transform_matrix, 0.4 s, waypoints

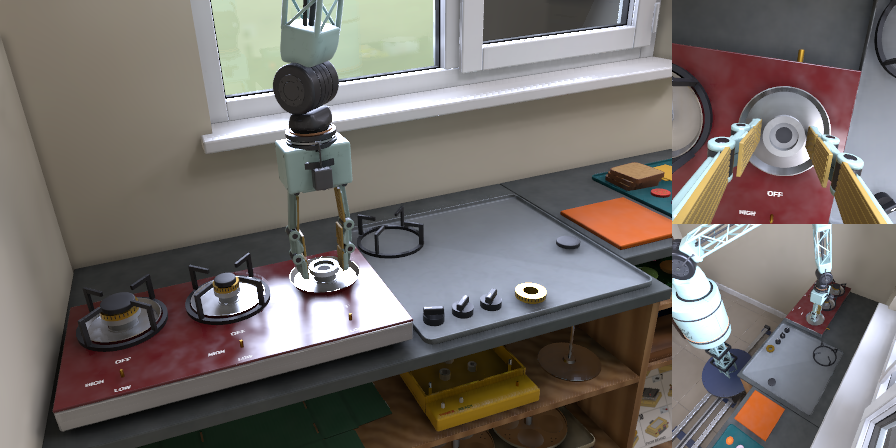R 503 -553 860, 0 0 -100, -100 0 0, 67. Base. Camera 749 416 1409, -25 -87 -43, -95 31 -7
matrix: -0.003 -1.000 0.000 0.503 -1.000 0.003 -0.001 -0.553 0.001 0.000 -1.000 0.860; gripper: 0.067
base: 0.000 0.000 0.000

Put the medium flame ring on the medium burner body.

matrix: -0.011 -1.000 0.005 0.500 -1.000 0.011 -0.001 -0.552 0.001 -0.005 -1.000 0.876; gripper: 0.070
